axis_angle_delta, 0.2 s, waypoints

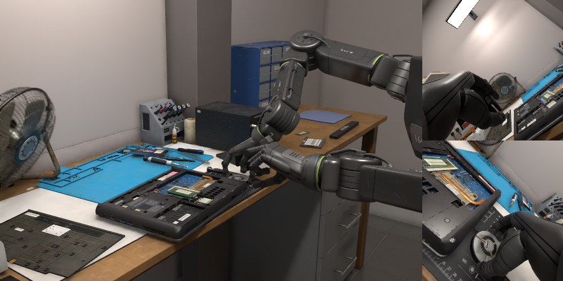R 497 -267 16, 6 1 -100, 82 -57 4, 52, tips 13 7 105, 20 71 105, 6 72 105, -8 35 47, -19 35 42. L 539 61 146, 59 -49 -64, -49 42 -77, 23, tips 13 -22 105, 20 -57 106, 5 -57 105, -8 -34 55, -18 -33 50. Camera 730 846 450, -14 -95 -28, -99 14 0

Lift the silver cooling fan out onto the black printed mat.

right position: 0.0 0.0 0.0; rotation: -0.28 -0.29 -0.91 0.4; gripper: 5.3; thumb: 0.0 -0.1 0.0; index: 0.0 0.2 0.0; middle: 0.0 0.1 0.0; ring: 0.0 0.0 0.0; little: 0.0 0.0 0.0
left position: 0.0 0.1 0.0; rotation: -0.75 -0.03 0.66 0.5; gripper: 2.3; thumb: 0.0 0.0 0.0; index: 0.0 0.1 0.0; middle: 0.0 0.1 0.0; ring: 0.0 -0.1 0.0; little: 0.0 0.0 0.0
